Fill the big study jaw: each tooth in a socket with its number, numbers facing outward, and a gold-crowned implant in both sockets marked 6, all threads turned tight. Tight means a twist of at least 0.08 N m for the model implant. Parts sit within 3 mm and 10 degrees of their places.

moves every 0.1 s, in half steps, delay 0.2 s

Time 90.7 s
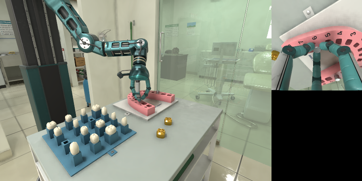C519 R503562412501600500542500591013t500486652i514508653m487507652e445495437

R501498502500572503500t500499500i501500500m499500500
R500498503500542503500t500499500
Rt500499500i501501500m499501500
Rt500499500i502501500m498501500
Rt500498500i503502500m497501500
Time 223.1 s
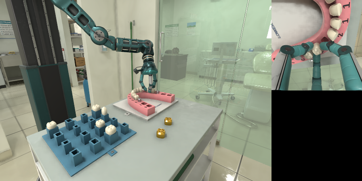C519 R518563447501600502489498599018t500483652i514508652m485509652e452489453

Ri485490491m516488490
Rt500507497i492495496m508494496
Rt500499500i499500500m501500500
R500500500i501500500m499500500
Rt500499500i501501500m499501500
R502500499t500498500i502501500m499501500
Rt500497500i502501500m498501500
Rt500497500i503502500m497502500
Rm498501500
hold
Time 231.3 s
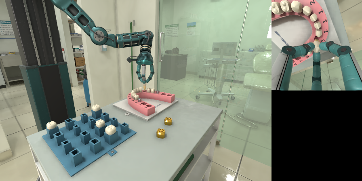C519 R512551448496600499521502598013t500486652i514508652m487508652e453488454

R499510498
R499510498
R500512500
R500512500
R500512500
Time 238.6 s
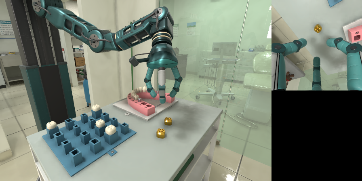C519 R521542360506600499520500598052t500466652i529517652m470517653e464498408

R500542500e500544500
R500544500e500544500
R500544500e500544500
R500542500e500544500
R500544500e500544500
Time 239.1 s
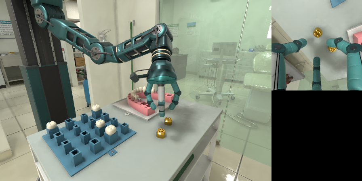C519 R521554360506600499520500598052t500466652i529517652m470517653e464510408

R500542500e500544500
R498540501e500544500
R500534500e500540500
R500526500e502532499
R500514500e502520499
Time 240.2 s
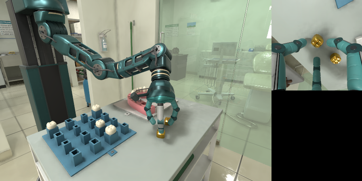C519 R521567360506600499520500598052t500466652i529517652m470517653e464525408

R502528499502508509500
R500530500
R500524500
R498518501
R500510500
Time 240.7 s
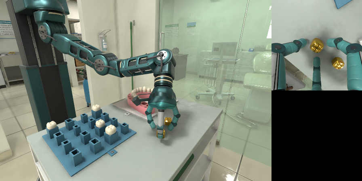C519 R521573360500600500525500597052t500466652i529517652m470517653e467520407

hold
hold
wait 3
R499500498
hold
hold
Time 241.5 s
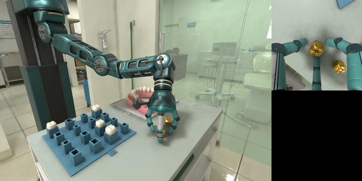C519 R521575360500600500525500597052t500466652i529517652m470517653e466520407

hold
R498500501t500505500i496498500m504497500
hold
Rt500505500i496498500m504497500
Rt500505500i496498500m504497500
Rt500504500i496498500m504497500
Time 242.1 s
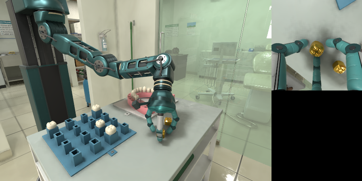C519 R521575360500600500525500597044t500470652i526515652m474515653e466521407

Rt500505500i496498500m504497500
Rt500504500i496498500m504497500
Rt500504500i496498500m505497500
Rt500499500i496497500m502499500
Rt500505498i493496497m507496497
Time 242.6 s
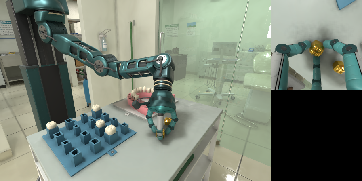C519 R521575360500600500525500597031t500477653i521512653m479512653e466521407

Rt500511495i487492493m514492493
Rt500516493i481489489m519489489
R500492500
R500478500t500514494i482490490
R500458500
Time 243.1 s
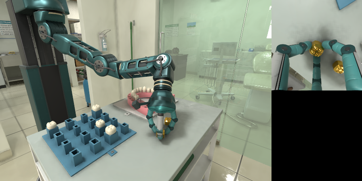C519 R521575360500600500525500597027t500478652i519511652m481511652e466521407

R500440500
R500424503
R501408507500496500500
R503418533501484502500
R510442574501466502500
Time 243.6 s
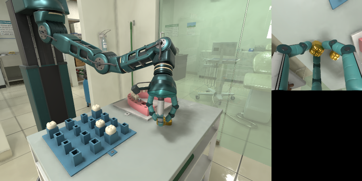C519 R521554361501600500522500598027t500478652i519511652m481511652e468517407

R512472603500452500500
R512490615500446500500
R513500617501446502500
R513502614501446502500
R513502614501446502500
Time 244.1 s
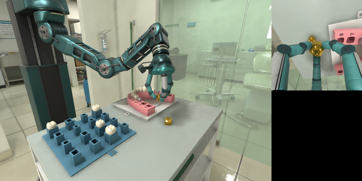C519 R524549387500600500481500598027t500478652i519511652m481511652e468528421

R513500614500446500500
R515500616500444500500
R512500615501444502500
R513500610503448500500
R511504601503452500500
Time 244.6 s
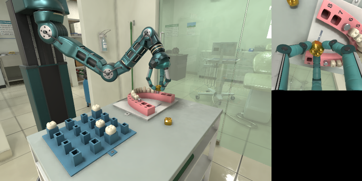C519 R527549418500600499435501576027t500478652i519511652m481511652e466535437

R510510587502460499500
R509518567502468499500
R506526546500478500500
R501528524500488500500
R500526510
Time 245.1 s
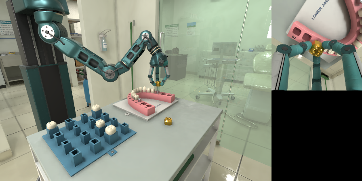C519 R530554440500600499412500548027t500478652i519511652m481511652e464538446

R501522502
R500516500
R500506500502500499500
hold
hold
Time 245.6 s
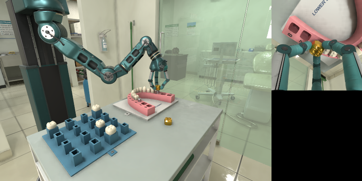C519 R530558441500600500412500547027t500478652i519511652m481511652e462541446

hold
R500502500498500501500
R501506502498502501500
R501508502498504501500
R500510500
R500512500
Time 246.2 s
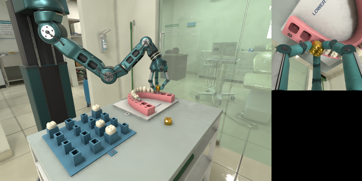C519 R530559441500600499412500548027t500478652i519511652m481511652e462541447

R498512501
R498510501
R500510500
R500512500m518488490
R500512500m518488490
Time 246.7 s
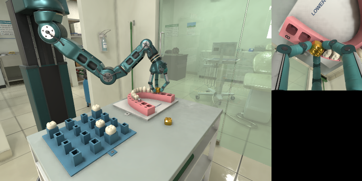C519 R530562441500600499413500549027t500478652i519511652m481511652e461542447

R500510500m518488490
Rm518488490
Rm517488490
Rm517488490
Rm517488490
Rt500510496i487492494m512492494
Rt500503499i496498499m504497499
R500500500t500499500i501500500m499500500
Rt500499500
Rt500498500i501501500m499501500
R499500498t500498500i502501500m498501500
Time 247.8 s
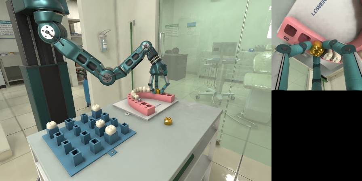C519 R530563441500600499413500549031t500476652i521512652m479512652e460543447

Rt500497500
Rt500499500m498501500
Rt500499500i501501500
R500496500t500499500
R500484500m499501500
R500470500t500496500i503502500m497502500
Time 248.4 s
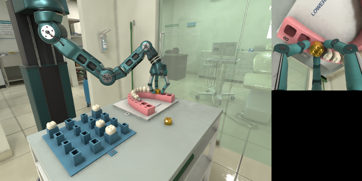C519 R530563441500600499413500549037t500474652i523513652m477513652e460543447

R500454500t500493500i506504500m494504500
R501442492500504500500
R503442465498520501500
R502454435498536501500
R502472409497550500500
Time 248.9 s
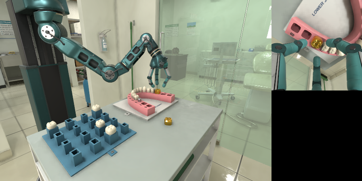C519 R530551438500600499416500554051t500466652i529517653m471517653e465536446

R502490396497558500500
R503498391497560500500
R505500389496560498500
R504498392496560498500
R503500391496562498500
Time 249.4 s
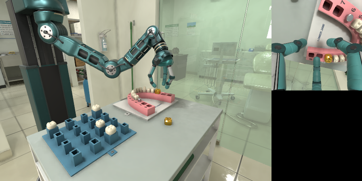C519 R531547407499600497460502592051t500466652i530517653m471517653e470528434

R503506391495560497500
R502514399495556497500
R502536422496544498500
R502556450496528498500
R501560479
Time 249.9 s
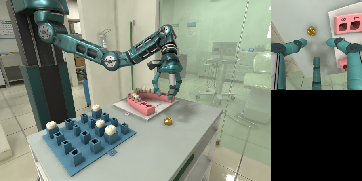C519 R532551383498600495506505600051t500466652i530517653m471517653e474516421

R500554497
R501544502500500500500
R501534502
R500526500
R498520501
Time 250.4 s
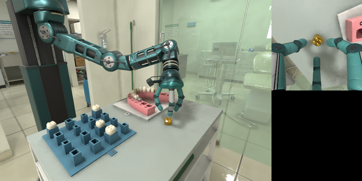C519 R532565380498600494511506599051t500466652i530517653m471517653e472518420

hold
hold
hold
hold
R502512499
R502524499
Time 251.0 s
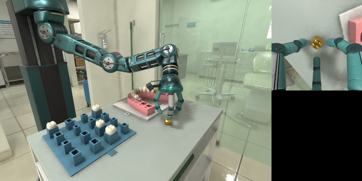C519 R532567380498600494511506599051t500466652i530517653m471517653e472520420

R502528499
R500526500499500498500
R500522500
R500518500
R500510500
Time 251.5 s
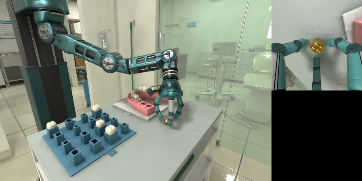C519 R532574380499600494511507599051t500466652i530517653m471517653e471521420

hold
hold
hold
Rt500504500i495497500m504497500
hold
Rt500504500m504497500
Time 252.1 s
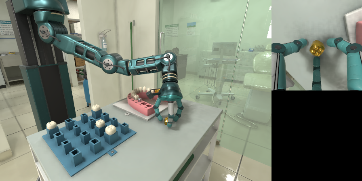C519 R532575380499600494511507599049t500467652i529517653m471517653e471521420

Rt500504500i495497500m504497500
Rt500504500m504497500
Rt500504500i495497500m504497500
Rt500504500i495497500m505497500
Rt500504500i495497500m505497500
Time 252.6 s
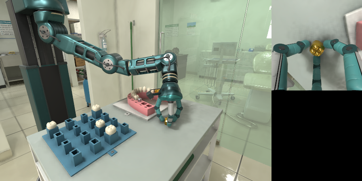C519 R532575380499600494511507599034t500474652i521512653m478513653e471521420

Rt500504501i500500499m500500499
Rt500503499i494497497m506497497
Rt500508496i487492493m513492493
Rt500513493i480489490m520489490
R500492500t500514493i480489489m520489490
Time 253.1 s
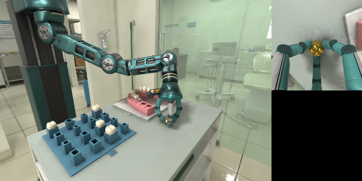C519 R532575380499600494511507599028t500477652i519511652m480511652e471521420

R500476500t500513494
R500458500
R500442500
R498424501500498500500
R495408507500496500500
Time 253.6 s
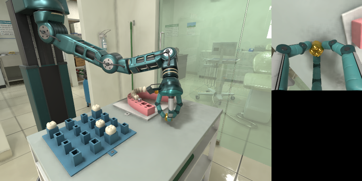C519 R532565380499600493511507599027t500478651i519511652m481511652e472520420

R485418520501488502500
R465450540501474502500
R452476553501464502500
R443486563501456502500
R433494576501450502500
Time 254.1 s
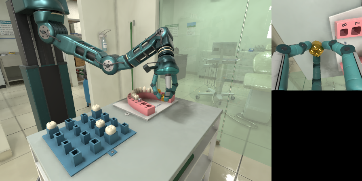C519 R526550388501600494493506600027t500478651i519511652m481511652e469527424

R428504580501446502500
R431506574500448500500
R441512564498456501500
R454522551500466503500
R467528536502476503500
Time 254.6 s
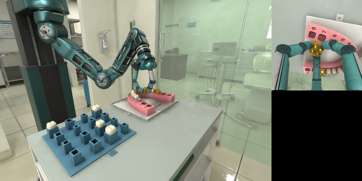C519 R507550409504600493447508585027t500478651i519511652m481511652e457545433

R482530519501486502500
R493528508501494502500
R498524504
R500516500i480490490m520490490
Ri480490490m520490490
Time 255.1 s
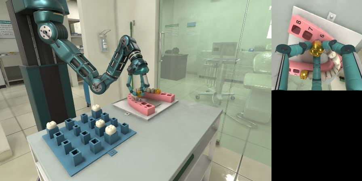C519 R503557413503600495439506579027t500478651i519511652m481511652e450552435

Rm520490490
Rm520490490
Rm520490490
R500502500i480490489m520491490
R498504501497502500500i480490489m520491490
R498508501496504501500i480490490m520491490
R498510501i480490490m520491490
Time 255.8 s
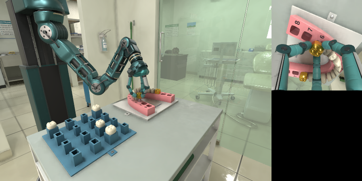C519 R503558413503600494440507580027t500478651i519511652m481511652e449553436

R500510500i480490490m520491490
R500510500i480490490m520491490
R500512500i480490490m520491490
R500512500i480490490m520491490
R500512500i480490490m520491490
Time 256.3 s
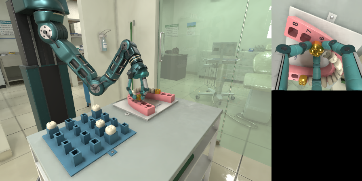C519 R503561413503600493441507580027t500478651i519511652m481511652e447554436

R500510500i480490490m520491490
R500510500i480490490m520491490
Ri480490490m520491490
Ri480490490m520491491
Ri480490490m520491491
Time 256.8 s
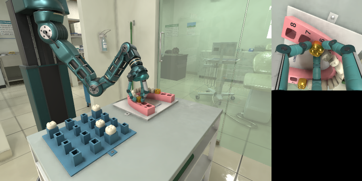C519 R503563413503600493441508580027t500478651i519511652m481511652e446555437

R500504500i480490490m520491491
Rt500510496i484493493m515493493
R500502500t500503499i494497498m505498498
Rt500499500i501500500m499500500
R500500500t500499500
Rt500498500i501501500m499501500
Rt500498500i502501500m498501500
hold
Rm498501500
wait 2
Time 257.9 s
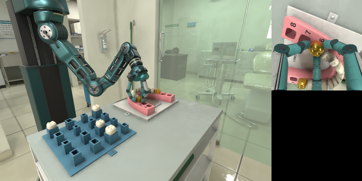C519 R503563413503600493441507580035t500474652i522513653m477513652e446555437

R500494500e500494500
R500484500e500484500
R500472500i501501500e500472500
R500462500t500499500e500462500
R500452500e502456499
R500448500t500498500m499501500e504454499
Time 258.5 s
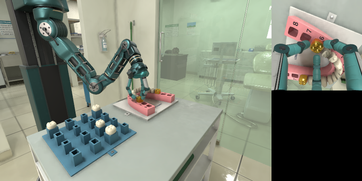C519 R503557413503600493441507580036t500474652i523513653m477513652e446549437

R500452500e504456499
R500456500i501500500e502458499
R500458500e500458500
R500458500e500458500
R500462500e497460500
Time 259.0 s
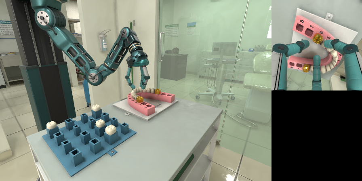C519 R503544413503600493441507580039t500472652i524514653m476514652e447537437

R500462500e497460500
R500458500e500458500
R500456500e500458500
R500458500e500458500
R500458500e500458500
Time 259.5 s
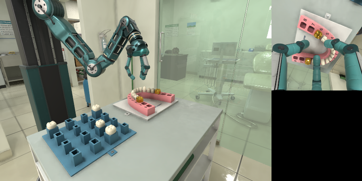C519 R503532413503600493441507580039t500472652i524514653m476514652e447526437

R500460500e500460500
R500460500e500460500
R500460500e500460500
R500458500e500460500
R500462500e499460498
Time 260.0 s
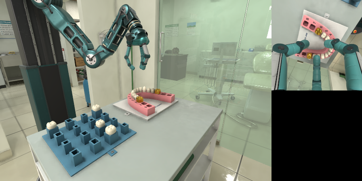C519 R503522413503600493441507580039t500472652i524514653m476514652e447514437

R500470500e493464501
R500480500e493472501
R500490500
hold
hold
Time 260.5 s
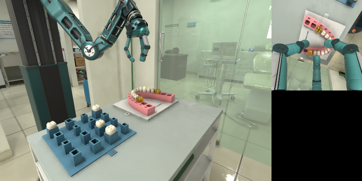C519 R503515413503600493441508580039t500472652i524514653m476514652e446506437

hold
hold
R496502498502512499500t500497501i503502500m497502501
R492504496502526499500
R495508494500540497500m498501500
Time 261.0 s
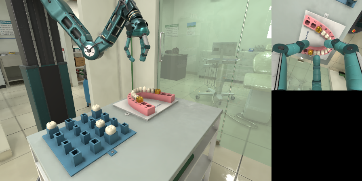C519 R503515413503600493444507582041t500471652i525514653m475514652e446507437

R504510489502552496500t500499500
R535514473503566495500
R566518458502576493500
R581518451501576492500
R581518451501572492500
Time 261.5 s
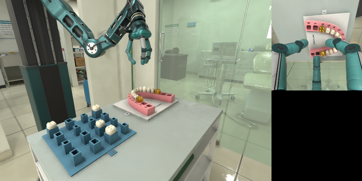C519 R512519406504600494501506600045t500469653i527516653m473515652e453501435

R571516452501568492500
R558514457501564489500
R549512459503564485500
R542514459507570479500
R533516458509580473500
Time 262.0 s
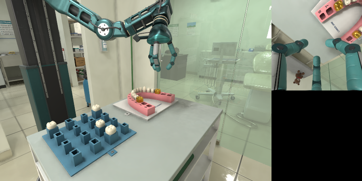C519 R529524393510599492561500579045t500469653i527516653m473515652e470479427

R525516460511586469500
R519514462514588466500
R511514466515590468500
R505514468518590471500
R498514471519590475500
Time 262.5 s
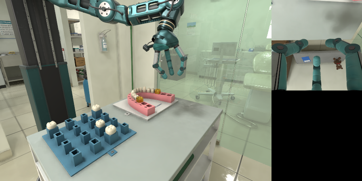C519 R535528384528595489595474517045t500469653i527516653m473515652e473466416

R492514473521590481500
R484514480524592489500
R472514484528590496500
R463514488530590502500
R457514491532590508500
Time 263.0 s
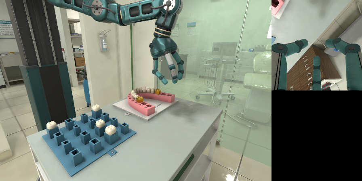C519 R531532378528594481568467435045t500469653i527516653m473515652e468468407

R451512493531588511500
R445514495530588512500
R442516500524584511500
R437514504519576508500
R432514508514570504500
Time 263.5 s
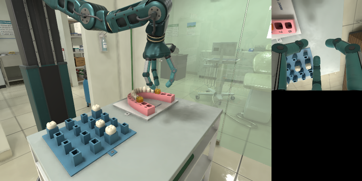C519 R517536377508599493497493400045t500469653i527516653m473515652e458479401

R424514517507562502500
R413512525503554500500
R404514533503550500500
R396514539502548499500
R392514544502548499500
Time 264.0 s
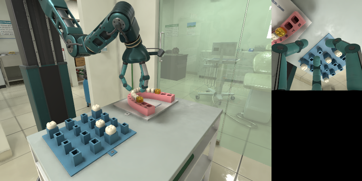C519 R495539382504600498444500417045t500469653i527516653m473515652e436505409

R392516547501548502500
R397518543504554505500
R403522538505564506500
R417526527507576505500
R437532511504584502500
